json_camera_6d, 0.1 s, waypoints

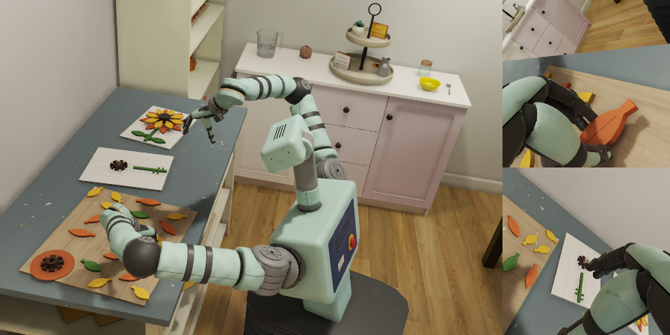R -163 -99 1630, -10 82 56, -90 -32 31, 81, tips 13 -10 103, 18 89 104, 3 90 105. L -320 255 1601, -10 82 57, -62 39 -68, 26, tips 13 -17 105, 18 -56 106, 3 -56 105. Base. Camera 1173, 10 -82 -56
{"right": {"position": [-0.163, -0.099, 1.630], "rotation": [-0.428, 0.472, -0.770, -0.898, -0.316, 0.305], "gripper": 0.081, "thumb": [0.013, -0.010, 0.103], "index": [0.018, 0.089, 0.104], "middle": [0.003, 0.090, 0.105]}, "left": {"position": [-0.320, 0.255, 1.601], "rotation": [0.775, 0.419, -0.473, -0.624, 0.392, -0.676], "gripper": 0.026, "thumb": [0.013, -0.017, 0.105], "index": [0.018, -0.056, 0.106], "middle": [0.003, -0.056, 0.105]}, "base": [0.000, 0.000, 0.000]}

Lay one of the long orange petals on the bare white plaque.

{"right": {"position": [-0.163, -0.099, 1.630], "rotation": [-0.428, 0.470, -0.772, -0.898, -0.314, 0.307], "gripper": 0.081, "thumb": [0.013, -0.010, 0.103], "index": [0.018, 0.089, 0.104], "middle": [0.003, 0.090, 0.105]}, "left": {"position": [-0.316, 0.225, 1.581], "rotation": [0.776, 0.415, -0.475, -0.625, 0.402, -0.670], "gripper": 0.013, "thumb": [0.014, -0.034, 0.101], "index": [0.017, -0.045, 0.103], "middle": [0.004, -0.052, 0.104]}, "base": [0.000, 0.000, 0.000]}
